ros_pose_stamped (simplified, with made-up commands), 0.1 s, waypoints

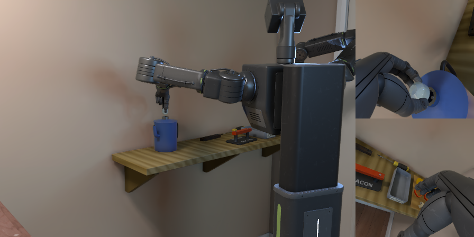R 482 -299 292, 0 0 -100, 100 0 0, 81, tips 13 -10 103, 18 89 104, 3 90 105, -11 90 102, -24 88 86. L 621 267 195, 0 0 -100, -96 28 0, 23, tips 13 -22 104, 20 -57 105, 5 -57 105, -9 -35 47, -18 -35 43. Base. Camera -1156 837 490, 93 -33 -18, -34 -94 0
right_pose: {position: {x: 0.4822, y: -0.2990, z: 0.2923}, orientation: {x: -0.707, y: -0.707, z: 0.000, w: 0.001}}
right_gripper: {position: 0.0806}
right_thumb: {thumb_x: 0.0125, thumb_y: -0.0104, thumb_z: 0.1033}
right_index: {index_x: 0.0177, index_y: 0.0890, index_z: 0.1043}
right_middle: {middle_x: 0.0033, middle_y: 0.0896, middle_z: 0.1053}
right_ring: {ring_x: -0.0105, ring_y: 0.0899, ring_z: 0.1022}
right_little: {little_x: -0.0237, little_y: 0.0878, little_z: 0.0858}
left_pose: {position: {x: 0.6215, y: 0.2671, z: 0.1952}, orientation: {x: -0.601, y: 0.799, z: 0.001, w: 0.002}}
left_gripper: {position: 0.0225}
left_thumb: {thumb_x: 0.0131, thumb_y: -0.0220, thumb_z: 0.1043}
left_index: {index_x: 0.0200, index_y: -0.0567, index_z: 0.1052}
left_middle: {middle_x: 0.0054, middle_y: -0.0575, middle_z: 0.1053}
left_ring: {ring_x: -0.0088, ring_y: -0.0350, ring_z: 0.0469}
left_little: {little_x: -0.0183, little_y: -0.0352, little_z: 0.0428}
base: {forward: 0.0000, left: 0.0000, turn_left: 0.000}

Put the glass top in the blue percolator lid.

right_pose: {position: {x: 0.4819, y: -0.2989, z: 0.2925}, orientation: {x: -0.707, y: -0.707, z: 0.000, w: 0.001}}
left_pose: {position: {x: 0.6216, y: 0.2672, z: 0.1802}, orientation: {x: -0.601, y: 0.799, z: -0.005, w: 0.015}}
left_gripper: {position: 0.0079}
left_thumb: {thumb_x: 0.0140, thumb_y: -0.0337, thumb_z: 0.1011}
left_index: {index_x: 0.0190, index_y: -0.0503, index_z: 0.1036}
left_middle: {middle_x: 0.0052, middle_y: -0.0512, middle_z: 0.1026}
left_ring: {ring_x: -0.0085, ring_y: -0.0347, ring_z: 0.0471}
left_little: {little_x: -0.0177, little_y: -0.0343, little_z: 0.0437}
base: {forward: 0.0002, left: -0.0002, turn_left: -0.001}
